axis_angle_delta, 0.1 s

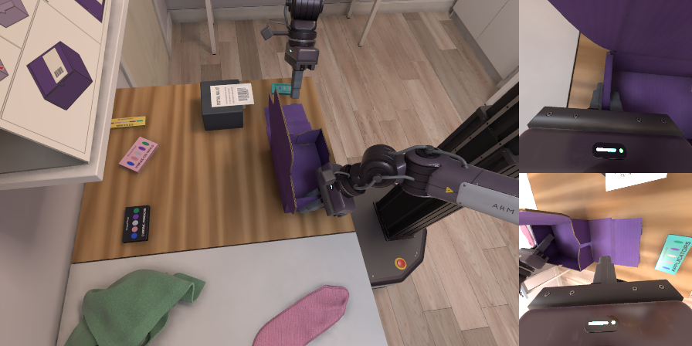R 381 -208 97, 8 48 -87, 5 -88 -48, 0. L 404 84 24, 57 1 -82, 3 -100 1, 9. Base. Camera 569 315 668, -9 -46 -88, -99 13 4

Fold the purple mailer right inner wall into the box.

right position: 1.7 -3.6 -2.1; rotation: 0.85 0.49 0.21 4.9; gripper: 0.0
left position: 0.0 0.1 -0.2; rotation: -1.00 -0.06 0.00 2.3; gripper: 0.0
base: 0.0 0.0 0.0
